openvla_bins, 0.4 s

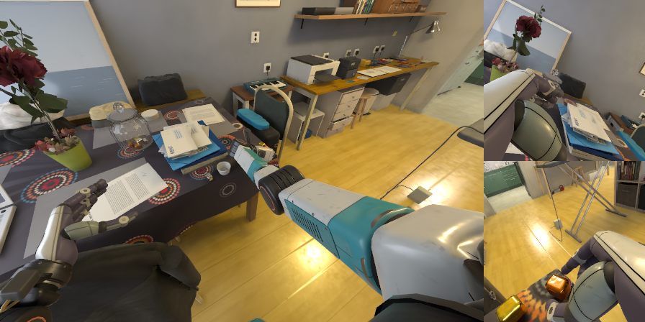R 131 -47 835, 23 -5 97, 94 26 -21, 22, tips 15 19 122, 15 76 123, 7 36 87, -9 31 78, -18 32 70. L -288 88 366, 49 -35 80, 78 59 -22, 93, tips 15 10 122, 21 -103 119, 4 -105 123, -13 -106 119, -28 -101 98. Camera 570, 0 -72 -69

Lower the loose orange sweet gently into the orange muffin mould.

128 129 128 128 128 128 40 128 132 128 128 123 128 128 128 128 128 128 128 128 128 128 128 128 128 128 128 128 255 128 128 128 128 128 128 128 128 128 128 128 128 128 128 128
